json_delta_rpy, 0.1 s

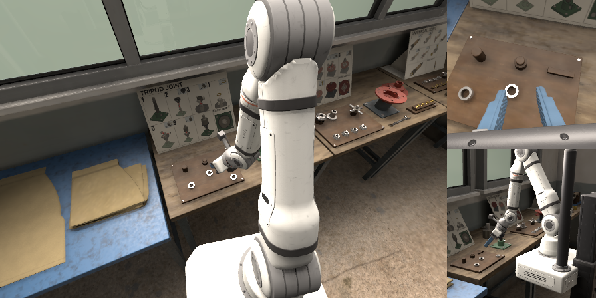R 472 71 926, 52 31 -79, 52 -86 0, 39. Camera 0 136 1575, 63 -12 -76, -19 -98 0

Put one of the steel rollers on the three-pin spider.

{"arm": {"position": {"x": -5.5, "y": -9.5, "z": -6.2}, "rotation": {"roll": -0.4, "pitch": 0.6, "yaw": 2.5}}}
